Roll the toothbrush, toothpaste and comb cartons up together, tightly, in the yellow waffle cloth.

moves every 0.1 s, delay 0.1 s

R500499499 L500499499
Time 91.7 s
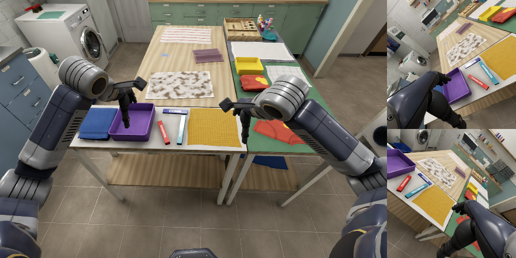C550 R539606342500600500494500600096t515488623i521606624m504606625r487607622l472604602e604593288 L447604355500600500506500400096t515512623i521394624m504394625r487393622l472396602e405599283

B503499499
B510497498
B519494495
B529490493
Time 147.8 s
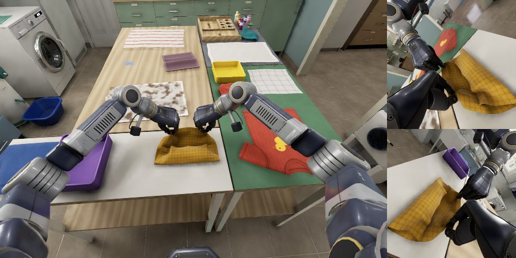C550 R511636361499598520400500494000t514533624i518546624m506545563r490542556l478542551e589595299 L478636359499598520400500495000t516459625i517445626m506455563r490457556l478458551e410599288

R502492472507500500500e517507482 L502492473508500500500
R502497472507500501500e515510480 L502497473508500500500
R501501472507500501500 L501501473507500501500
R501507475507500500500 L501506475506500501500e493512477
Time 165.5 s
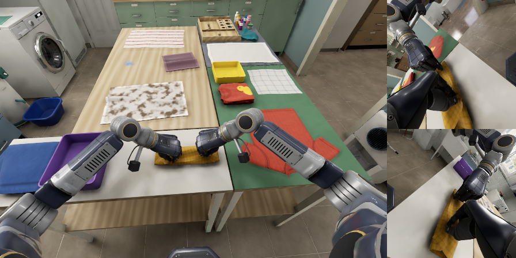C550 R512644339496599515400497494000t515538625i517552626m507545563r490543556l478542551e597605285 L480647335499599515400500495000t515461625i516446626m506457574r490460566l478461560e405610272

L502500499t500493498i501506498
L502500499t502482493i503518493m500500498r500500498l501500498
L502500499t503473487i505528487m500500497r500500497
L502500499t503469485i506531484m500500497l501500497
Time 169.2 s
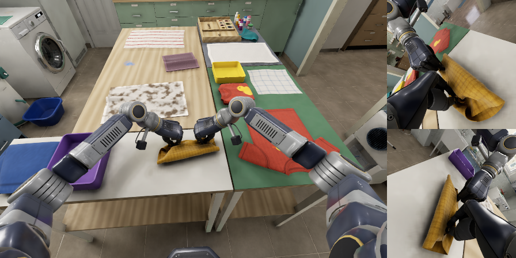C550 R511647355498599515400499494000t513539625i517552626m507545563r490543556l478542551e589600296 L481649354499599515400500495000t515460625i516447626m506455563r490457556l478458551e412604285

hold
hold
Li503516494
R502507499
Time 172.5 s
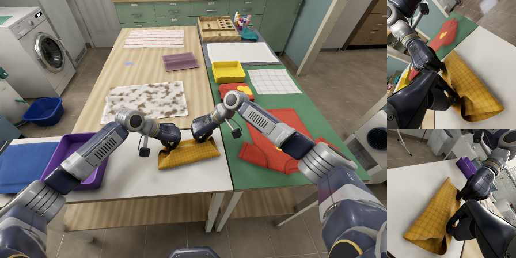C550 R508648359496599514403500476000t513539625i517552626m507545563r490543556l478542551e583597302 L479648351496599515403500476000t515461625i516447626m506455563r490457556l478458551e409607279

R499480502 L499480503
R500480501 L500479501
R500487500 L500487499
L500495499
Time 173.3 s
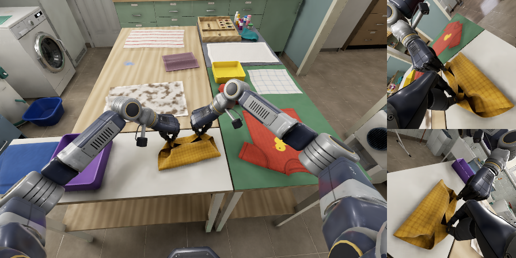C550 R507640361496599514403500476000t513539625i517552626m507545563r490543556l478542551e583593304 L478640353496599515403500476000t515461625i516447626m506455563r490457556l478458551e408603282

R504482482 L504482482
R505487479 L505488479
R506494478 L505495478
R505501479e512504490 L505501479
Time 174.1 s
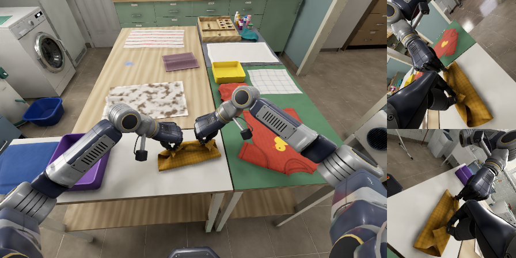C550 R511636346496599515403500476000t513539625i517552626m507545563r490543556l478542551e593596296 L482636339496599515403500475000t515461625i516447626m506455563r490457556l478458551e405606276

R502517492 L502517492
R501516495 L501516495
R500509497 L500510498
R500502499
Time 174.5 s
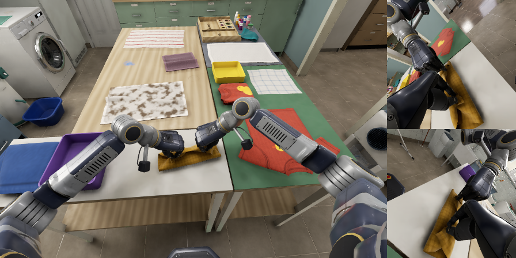C550 R512643343496599514403500476000t513539625i517552626m507545563r490543556l478542551e594600292 L483643335496599515403500476000t515461625i516447626m506455563r490457556l478458551e405610272

R500500499
hold
hold
hold
R502497498 L498497497
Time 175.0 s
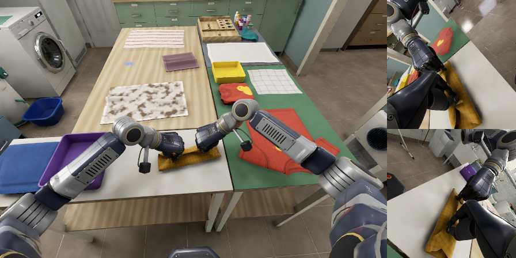C550 R512644343496599514403500476000t513539625i517552626m507545563r490543556l478542551e594600292 L483644335496599515403500476000t515461625i516447626m506455563r490457556l478458551e405610272

R504495498 L496495496
R506497497 L496497495
R505500497 L497501494
R503501497
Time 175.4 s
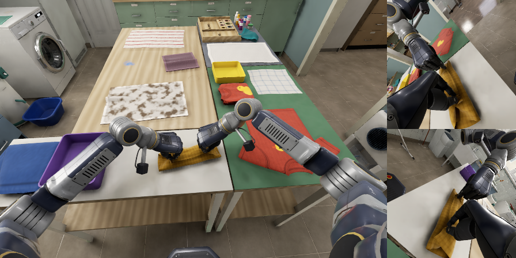C550 R514643342496599514403500476000t513539625i517552626m507545563r490543556l478542551e595600291 L482643334496599515403500476000t515461625i516447626m506455563r490457556l478458551e404610271

hold
hold
hold
R502502499t505527488i505475488m500500501r499500501 L498502498t501487495i502513495m500500501r500500501l500500501
R504504499t503508495i501494496m500499505r499500503l500500502 L497504497t500501498i500499499m500501505r500500503l500500503
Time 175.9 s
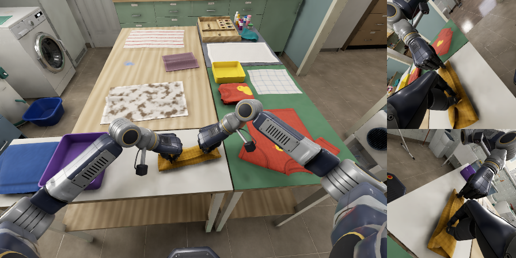C550 R514643342496599514403500476000t513539625i517552626m507545563r490543556l478542551e595601290 L481643334496599515403500476000t515460625i516447626m506455563r490457556l478458551e404611270

R505504500t502486499i499516500m500498508r500498508l501497505 L495504497t500517500i499483500m500499507r500502508l501502506
R507503500t502478500i498522501m500500506r500499506l501496506 L493502497t500523500i499479500m500501509r500503508l501502507
R508501500t503476501i499525500m500500504l501498506 L493501496t500521500i499480499r500502506l501502505
R507499500t501487500i500514499m500500502r500500502 L493500496t500510499r500501503
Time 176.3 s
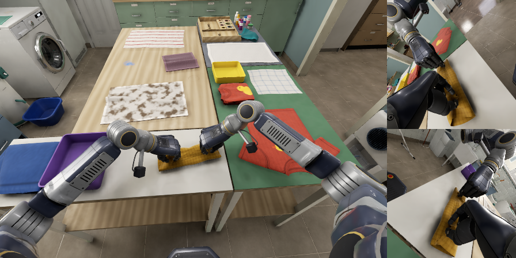C550 R517645342496599514403500476009t514529624i516563626m507543570r490541562l479539556e596602289 L479645333496599515403500475013t515473625i516434626m507455570r490459562l478460556e404612267

R507498497t500496500i500505499m500500502r500500502l500500502 L495498494i500496499m500500502r500500502l500500501
R506496494m500500503l500500501e506497497 L497496491i500499500l500500501
R505492492r500500501 L499491490
R504487492t500501500i500499500r500499501 L500487491
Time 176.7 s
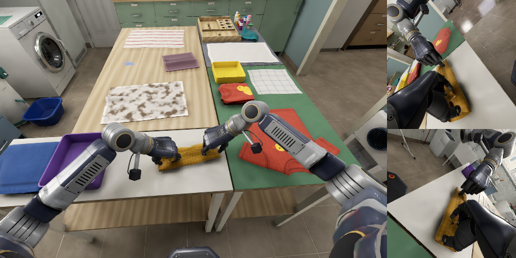C550 R520644341496599514403500476029t515516624i515577625m507544572r490541565l479539559e598601287 L477644330496599515403500476028t515483624i515424625m506456574r490460566l478461559e403612264

R505484493 L498484492
R507482495r500499501 L495483492
R509482496 L493483493e492492501
R509484497 L492484494
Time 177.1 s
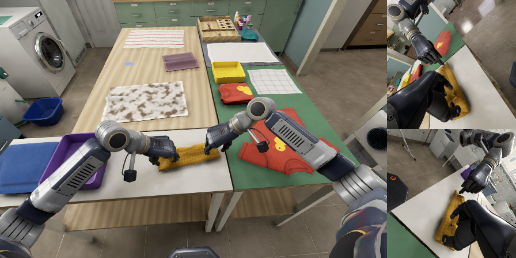C550 R522638339496599515403500476028t515517624i515576625m507544574r490540566l479539559e601599286 L476638327496599515403500476028t515483624i515424625m506456574r490460566l478461559e401611264

R506491499 L495490496
R502497499
hold
hold
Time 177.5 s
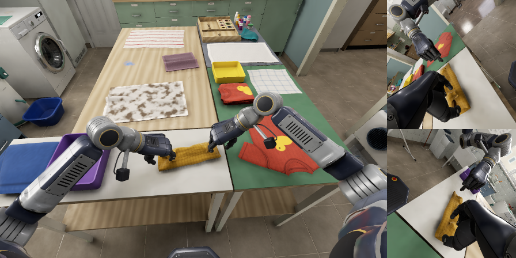C550 R525634338496599515403500476028t515517624i515576625m507544574r490540566l479539559e602598286 L474634326496599515403500475028t515483624i515424625m506456574r490460566l478461559e399609264

R491505505498500499500t500504500i500496500 L507505508498500499500t500496500i500503500
R483511511496500499500 L514510517496500499500t500495500i500504500
R479514514495499499500t501514498i501487498m500500498r500500498l500501498 L517513521495500499500t501486498i501513498m500500497r500500498l501500498
R481514514496500499500t500503500i500497500m499500500r500501500l501500500e481495520 L515513520496500499500t500498500i500502500m499500500r500500499l501500500
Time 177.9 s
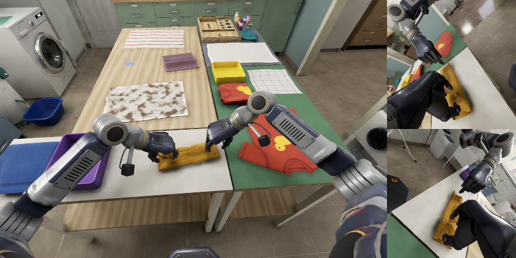C550 R521636341497599511403500476024t515520624i515573625m507544574r490540566l479539559e599598290 L477636330497599512403500476024t515480624i515426625m506456574r490460566l478461559e401608269

R487512508498500499500t500511498i501489498m500500498r500500498l501500499 L511513513498500499500t501489498i501511498m500500498r500500498l501500499
R494512502t499495501i499505501m500500502r500500501l500500501 L506512506499500499500t499506501i499495501m500500502r500500501l500500501
R497512500500500500500l500500501 L503512502
R499511500 L501512501
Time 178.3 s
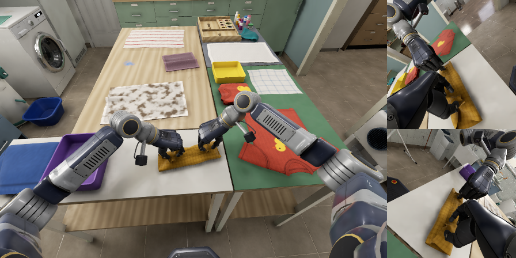C550 R515642344499600507403500475011t515528623i516565624m506543572r490540565l479539559e593597295 L482642335498600507403500476011t516471623i516434624m506457573r490460565l479461558e405608274

R500507500 L500508500
Ri500501500
hold
hold
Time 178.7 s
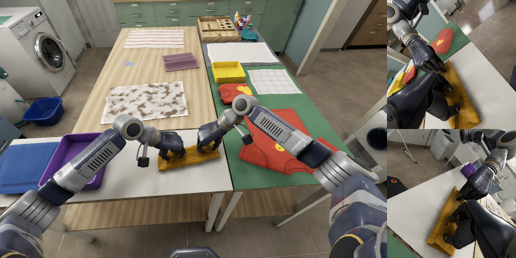C550 R515646345499600507403500475021t515522625i515572625m506544575r490540566l479539560e592599295 L482646336499600507403500476022t514479624i515428625m506456574r490460566l479461559e406610273

hold
hold
R499500499t500506500i500496500 L501500499500500501500t501495500i500504500
L501501500
R500500499500500499500t500506500i500496500 Lt501495500i500504500
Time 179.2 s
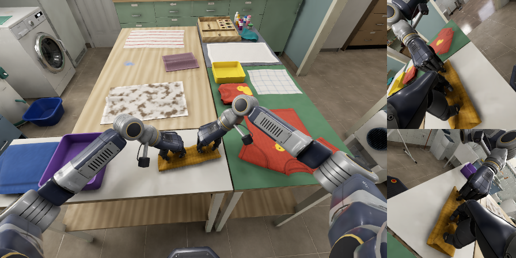C550 R515646345499600507403500475018t515524625i515570625m506543575r490540566l479539560e592599295 L483646336498600507403500476019t515477624i515429625m506456574r490460566l479461559e406610274

R500500499t500505500i500496500 L500500499t500496500i500504500
Rt500505500i500496500 Lt500497500i500504500
Ri500495500 Lt500497500i500505500
Rt500505500i500495500 Lt500496500i500505500
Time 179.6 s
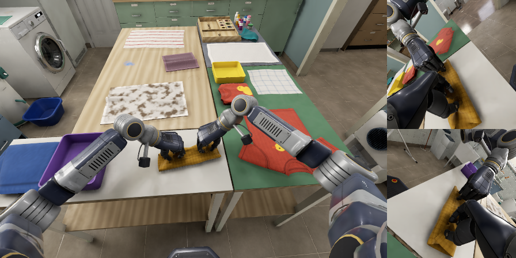C550 R515646345499600507403501475009t515531625i515566625m506544575r490540566l479539560e591598295 L483646336498600507403499476012t515472624i515434625m506456574r490460566l479461559e407610274

Rt500505500i500495500 L501499499i500505500
R499499499t500505500i500495500 Lt500496500i501505500
Rt500505500i500495500 Lt500496500i501506500
Rt500505500i501494500 L500500500t500496500i501506500
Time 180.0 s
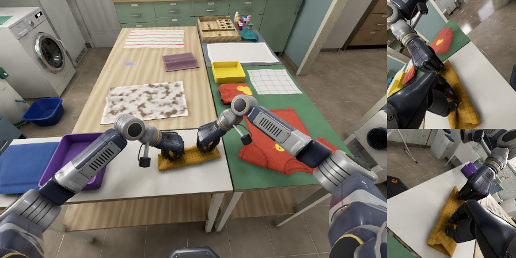C550 R514646345499600507403501475001t515536625i515560626m506544575r490540566l479539560e591598295 L483646336498600507403499476006t515468624i516439626m506456574r490460566l479461559e407610274

Rt500505500i501494500 Lt499496500i500506500
Rt500506500i501494500 Lt499496500i500506500
Rt500507499i501493499 L501500499t500495500i501507499
Ri501492498 Lt500495500i501508498
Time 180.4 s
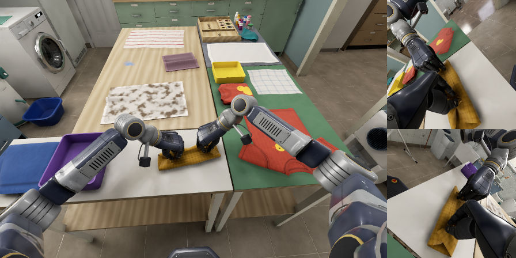C550 R514646345499600507403501475000t515540625i516556627m506544575r490540566l479539560e591598296 L483646337498600507403500476000t515465625i516444627m506456574r490460566l479461559e407610274

Rt500507499i501493498 Lt500494500i501507498
R500500499t501512495i502486495m500500498r500500499l500500499 Lt500493500
Rt502523490i504475490m500500497r500500497l501500497
Rt504533485i507466483m500500497 Lt501491497i501505498
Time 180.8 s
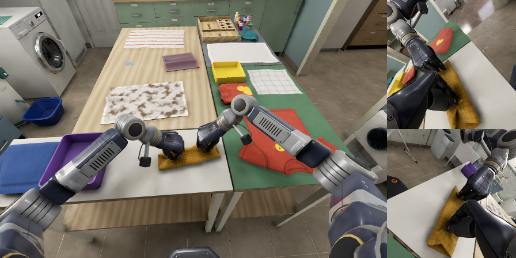C550 R514646345499600507403501475000t515541626i516555626m506544574r490540565l479539559e591598296 L483646337498600507403499476000t515463626i516448626m506456574r490460566l479461559e407610274

Rm500500497r500500497 Lt502480492i503517493m500500497r500500498l500500498
Rm500500497r500500497l501500497 Lt503470486i505527487r500500497
Rm500500497 Lt503467485i505530485m500500497l501500497
Rm500500497r500500497 Lm500500497r500500497
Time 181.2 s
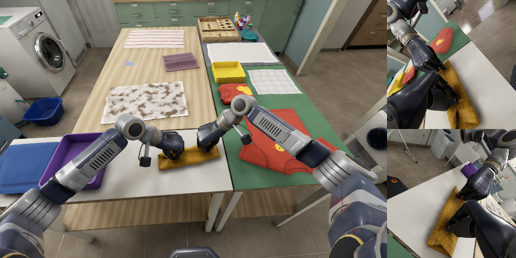C550 R514646345499600507403501475000t515542626i516554626m506544570r490540561l479539556e591598296 L483646337498600507403499476000t516462625i518448626m506456572r490460564l478461558e407610274

Rm500500497r500500497l500500498 Lm500500497r500500497l501499498
R500499499m500500497l500500498 L500499499m500500497l501499498
R500495499m500500497r500501498l500501498 L500495500m500500497r500500497l500499498
R500490501500500501500m500500497r500501498 L499491502499500499500m500500497l500500498
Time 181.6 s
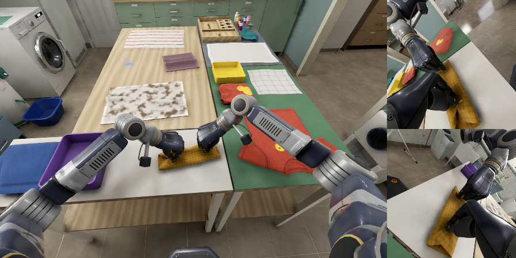C550 R514645345499600507403501475000t515542626i516554626m506544566r490540559l479539553e591598296 L483646337498600507403499476000t515462625i517449625m506456568r490460561l479460555e407610274

R499487505499500501500m500501498l500501499 L499488506497500499500m500500497r500499497l500500498
R498487508m500501498r499501499l500501499 L497486510496500499500m500500497l500499498
R496486511498500500500 L496485512494500498500m500500497r500499498l500499498
R497487511498500499500r500501499l500501499 L497486512493500498500m500499498r500499498
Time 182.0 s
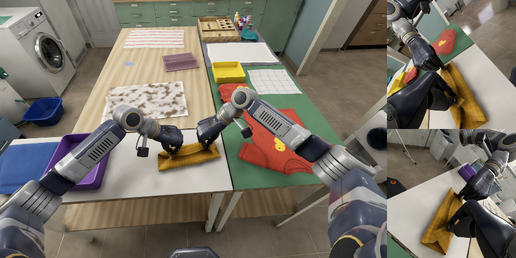C550 R514640348499600505403500475000t515542626i516554626m506545563r490541557l479541552e590596298 L482640340499600502403500476000t515461625i517449625m506456565r490459558l479459552e407607278

R498492506499500499500r500502499 L499491507l500499499
Lm500499499r500499499
L500499498r499498499
hold
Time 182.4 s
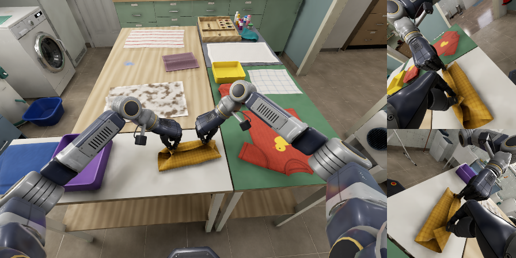C550 R513638350499600503403500475000t515542626i516554626m506545563r490543556l478541551e588593301 L482637342501600497403500476000t515461625i517449625m506455563r490458556l478458551e408603282

R500499499
hold
hold
hold
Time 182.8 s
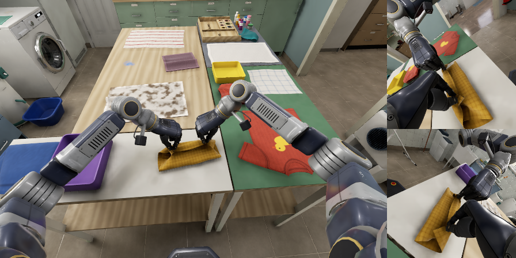C550 R513638350499600503403500475000t515542626i516554626m506545563r490543556l478541551e588593301 L482638342501600497403500476000t515461625i517449625m506455563r490457556l478458551e408603282

R499496511501500500500 L495496511496500499500e503490512
R497493523502500501500 L491494524491500498500e508482523
R495499528502500501500e483489515 L490499529490500497500
R496507527502500500500e481491513 L491506528492500497500
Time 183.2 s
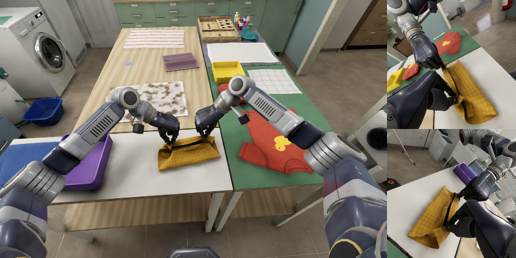C550 R512636357499600505403500475000t515542626i516554626m506545563r490543556l478541551e585591304 L479636349503599488403500476000t515461625i517449626m506455562r490457556l478458551e409599287

R496513523502500500500e481496509 L492512524493500498500
R497515519503500500500 L493516519494500499500
R498517515 L494518515496499499500
R499519512 L495519512497500500500
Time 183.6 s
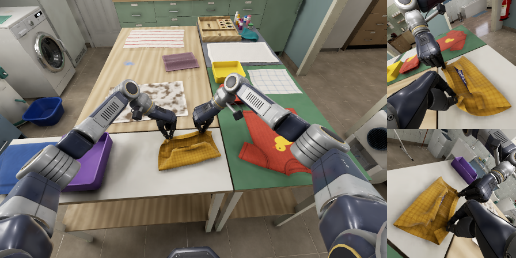C550 R510642367498600508403500475000t515542625i516554626m506545563r490543556l478541551e577589308 L476642359506597478403500476000t515461625i517449626m506455562r490457556l478458551e417595295

R500520509 L495519509498500500500
R500517507 L496517506
R501509503 L497510502
L498503499
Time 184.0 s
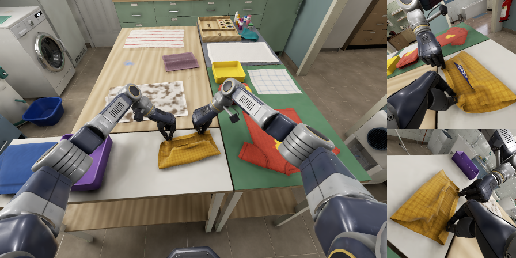C550 R509650371498600508403500475000t515542625i516554626m506545563r490543556l478541551e570590309 L475650363507597475403501476000t515461625i517449626m506455562r490457556l478458551e424594299

hold
hold
hold
hold
hold
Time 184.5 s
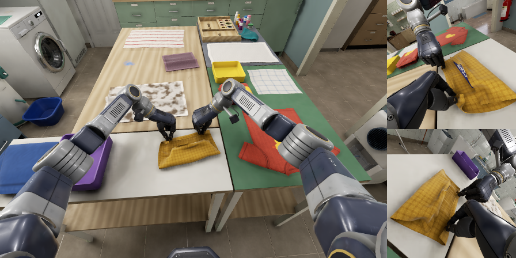C550 R509650371498600508403500475000t515542625i516554626m506545563r490543556l478541551e570590310 L475650363507597475403501476000t515461625i517449626m506455562r490457556l478458551e424594299

hold
hold
hold
hold
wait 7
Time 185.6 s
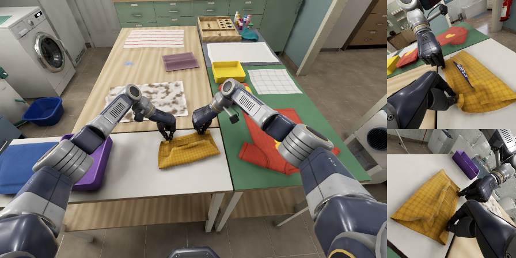C550 R509650371498600508403500475000t515542625i516554626m506545563r490543556l478541551e570590310 L475650363507597475403501476000t514461625i517448626m506455562r490457556l478458551e424594299

hold
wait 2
R503500499t504531486i506469484 L497500498t505469486i505528486
R505500500t502515494i503484493m500499503r500499502l500499501 L495500497t503484493i502513494m500501504r500502502l500501501
R507500500t501489499i500508499m500500507r500499504l501498505 L493500497t502508499i499490500m500501509r500501503l501502505
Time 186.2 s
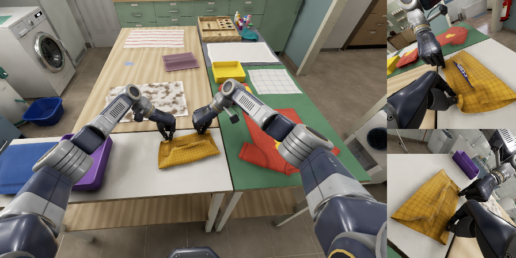C550 R510650371498600508403500475000t515543625i516555626m506545563r490543556l478541551e570590310 L474650363507597475403501476000t513461625i517448626m506455563r490457556l478458551e424594299

R509499500t501475500i499520500m500499510r500498509l501498508 L491500496t501523500i498478501m500500508r500501506
R510499501t501474500i499521499 L490500497t502527500i499478499m500500503r500501505
R506498502501500501500t500481500i499517500m500500505 L493499498t500518500m500500502l500500502
R504498504t499493499i499506499r500500502l500500502 L494498501503500501500t500506500i500493499m500500502r500500502l500500502
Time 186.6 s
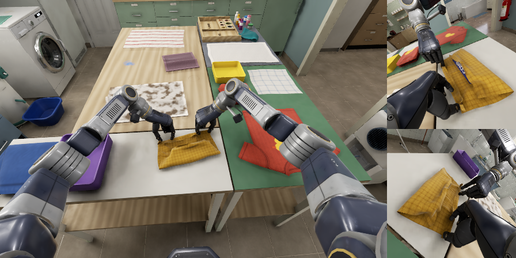C550 R513650372498600508403500475022t516522625i515574626m507543573r490541565l479539558e571590309 L471650362507597475403500476025t515481625i515427626m506456570r490459562l479460556e422595298

R503498507502500501500 L494497505506500502500i500499500m500500504r500500502
R500494508503500501500 L495494507506500502500t500499500r500500502l500500502
R498490508503500500500 L497490506506500501500r500500502
R498485503503500500500 L500485502507500501500r500500502
